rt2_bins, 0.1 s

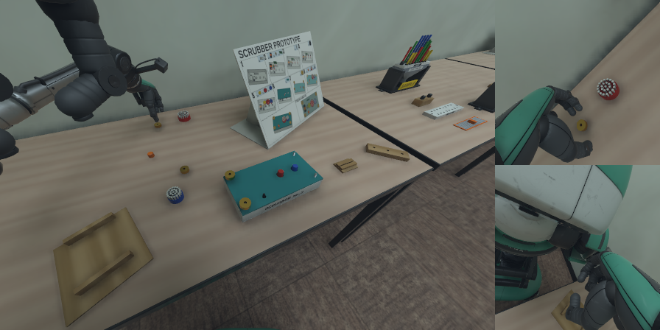R 318 106 314, -1 0 -100, -91 41 1, 10, tips 18 29 106, 17 65 108, 6 43 74, -10 40 66, -22 39 60. L 790 324 70, -1 0 -100, -98 -22 1, 52, tips 15 -14 125, 24 -80 125, 7 -80 126, -10 -41 66, -22 -39 60. Base. Head 0 26. Camera 245 0 369, 69 0 -72, 0 -100 0

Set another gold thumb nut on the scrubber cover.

0 128 128 128 128 128 128 229 128 128 128 128 128 128 128 128 128 128 128 128 128 128 128 129 132 121 128 128 128 119 128 128 128 128 128 128 128 128 128 128 128 128 128 128 128 128 128 128 128 128
